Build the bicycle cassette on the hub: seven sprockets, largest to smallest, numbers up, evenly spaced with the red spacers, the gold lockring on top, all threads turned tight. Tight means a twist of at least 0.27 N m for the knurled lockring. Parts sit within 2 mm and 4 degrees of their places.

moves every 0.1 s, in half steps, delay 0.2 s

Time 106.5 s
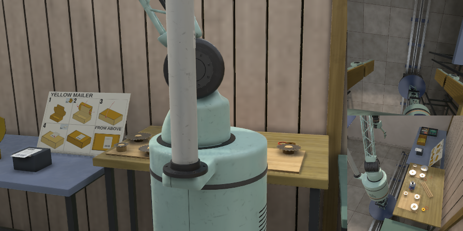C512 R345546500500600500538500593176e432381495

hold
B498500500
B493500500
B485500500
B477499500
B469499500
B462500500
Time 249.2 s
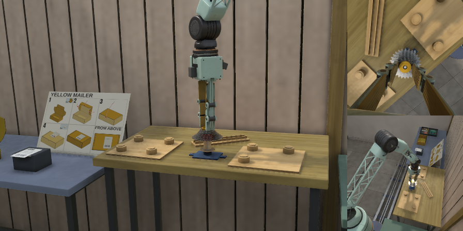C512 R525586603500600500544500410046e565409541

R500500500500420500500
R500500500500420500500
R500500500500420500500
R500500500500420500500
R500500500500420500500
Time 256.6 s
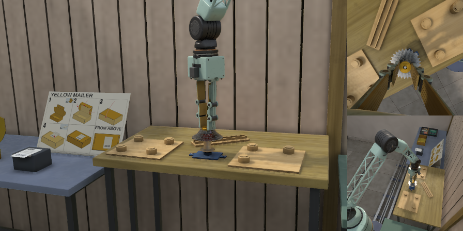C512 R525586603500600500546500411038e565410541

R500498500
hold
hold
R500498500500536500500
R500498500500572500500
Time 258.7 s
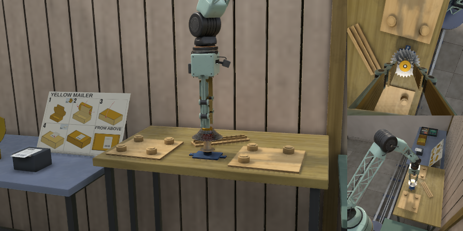C512 R525580604500600500472500404065e567406538

R500414500
R500424500
R500440500
R500460500
R500476502
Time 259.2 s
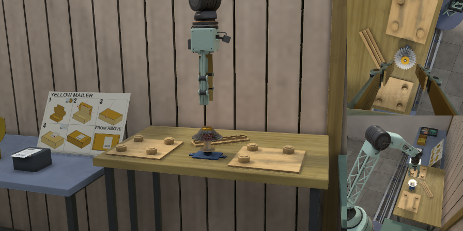C512 R525559603500600500472500404070e574396529

R500490502
hold
hold
hold
hold
hold
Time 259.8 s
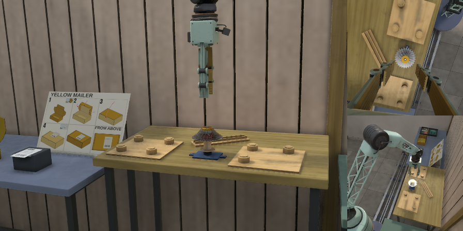C512 R525555603500600500472500404070e574395527

R500502500
hold
hold
hold
hold
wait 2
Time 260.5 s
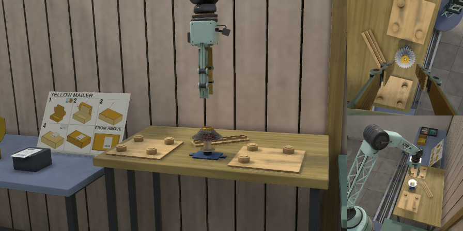C512 R525556603500600500472500404070e574395528

hold
hold
hold
hold
hold
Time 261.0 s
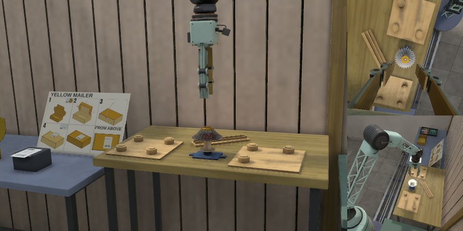C512 R525556603500600500472500404070e574395528

done
